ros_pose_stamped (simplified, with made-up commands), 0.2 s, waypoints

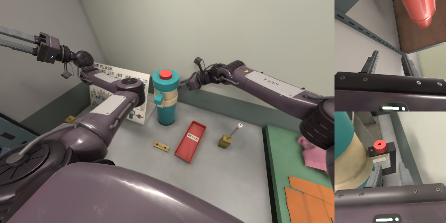R 636 175 217, 8 81 -58, 99 -10 0, 36. L 281 650 496, -73 30 61, 16 -80 58, 50. Camera 127 33 613, 58 26 -77, 40 -92 0
right_pose: {position: {x: 0.6360, y: 0.1750, z: 0.2166}, orientation: {x: -0.660, y: -0.594, z: -0.341, w: 0.308}}
right_gripper: {position: 0.0361}
left_pose: {position: {x: 0.2814, y: 0.6498, z: 0.4959}, orientation: {x: 0.361, y: -0.252, z: -0.876, w: 0.197}}
left_gripper: {position: 0.0496}

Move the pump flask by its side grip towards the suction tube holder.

right_pose: {position: {x: 0.6433, y: 0.1931, z: 0.2024}, orientation: {x: -0.651, y: -0.602, z: -0.337, w: 0.316}}
left_pose: {position: {x: 0.2816, y: 0.6499, z: 0.4956}, orientation: {x: 0.361, y: -0.252, z: -0.876, w: 0.197}}
